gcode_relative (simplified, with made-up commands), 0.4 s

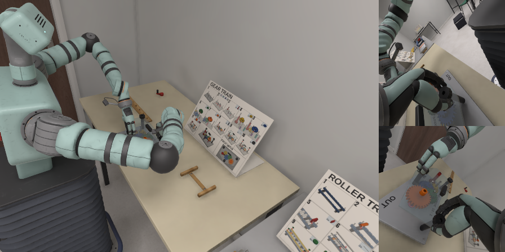R 479 -108 95, -1 0 -100, 19 98 0, 22, tips 12 22 104, 21 55 105, 6 58 105. L 374 10 97, 1 1 -100, 0 100 1, 27, tips 13 -21 104, 20 -60 105, 5 -60 105. Base. Camera 48 -869 807, 50 64 -59, 82 -57 7

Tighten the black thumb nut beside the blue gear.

T1 G91 G1 X-0.1 Y0.1 Z0.0 A0.0 B0.0 C0.0 S6.6
T2 G91 G1 X-1.3 Y-0.1 Z-0.6 A0.0 B0.3 C36.7 S26.3
T2 M100 (thumb) 0.0 0.0 0.5
T2 M100 (index) 0.1 1.7 0.1
T2 M100 (middle) 0.0 -1.3 0.2
